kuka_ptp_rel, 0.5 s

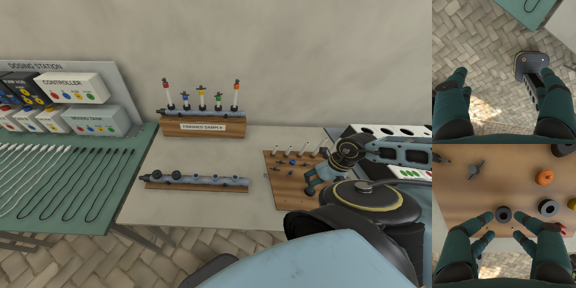R joints 53 135 -92 129 -87 51 -65, 167 -507 870, 0 0 -100, -52 -85 0, 31, tips 19 -24 131, 19 23 131, -19 23 131, -19 -24 131. L joints 118 95 -95 126 -77 110 -56, 327 376 1068, 0 0 -100, 0 -100 0, 112, tips 19 66 131, 19 -66 131, -19 -66 131, -19 66 131. Torso joints 688. Base. Head -29 47. Camera 120 -39 1389, 60 -34 -73, -49 -87 0

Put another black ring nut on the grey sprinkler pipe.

R: PTP_REL {A1 -1.69, A2 -6.39, A3 -5.04, A4 -3.16, A5 -5.49, A6 -6.00, A7 4.38}
R: GRIP(31.1)
L: PTP_REL {A1 0.00, A2 0.06, A3 0.00, A4 0.01, A5 -0.02, A6 0.00, A7 -0.05}
